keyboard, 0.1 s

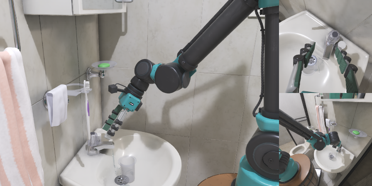R -107 419 794, -55 83 -13, -23 0 97, 57. Camera 1288, 0 33 94, 100 -1 0

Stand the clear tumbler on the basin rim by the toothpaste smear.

> d20 f6 s6 e1 l1 z27
